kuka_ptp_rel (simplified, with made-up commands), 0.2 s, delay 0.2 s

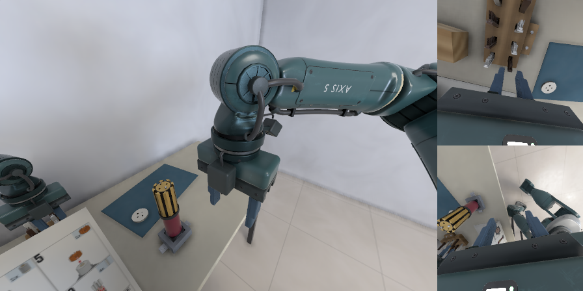R joints 117 29 -83 122 -59 94 141, 287 -63 304, 0 1 -100, -71 -70 -1, 64. L joints 109 71 -119 97 -85 79 -107, 443 415 116, 1 0 -100, 75 -66 1, 24. Torso joints 315. Base. Head -9 29. Camera 119 -14 529, 86 -13 -49, -15 -99 0

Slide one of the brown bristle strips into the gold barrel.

L: PTP_REL {A1 -0.54, A2 -0.06, A3 -0.14, A4 -0.06, A5 -0.21, A6 -0.65, A7 0.04}
